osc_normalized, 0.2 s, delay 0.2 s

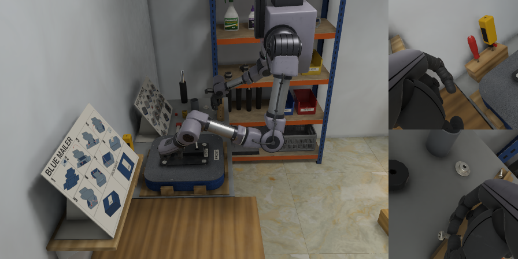R 313 -534 61, -3 28 -96, 22 -94 -28, 0, tips 15 38 107, 21 51 109, 5 44 66, -12 41 59, -27 39 54. L 497 263 280, 2 -23 -97, -97 23 -8, 19, tips 15 -23 108, 23 -70 110, 5 -44 74, -11 -40 66, -27 -37 59. Base. Camera 278 1441 1143, 8 -85 -52, -100 -5 -7

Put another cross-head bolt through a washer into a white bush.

[0.195, 0.214, -0.026, 0.106, -0.045, 0.108, 0.99, 0.000, 0.000, 0.000, 0.000, 0.000, 0.000, 0.000, 0.000, 0.000, 0.000, 0.000, 0.000, 0.000, 0.000, 0.000, 0.100, -0.096, -0.012, -0.055, -0.034, -0.051, 0.60, 0.000, 0.000, 0.000, 0.000, 0.000, 0.000, 0.000, 0.000, 0.000, 0.000, 0.000, 0.000, 0.000, 0.000, 0.000, 0.000, 0.000, 0.000]
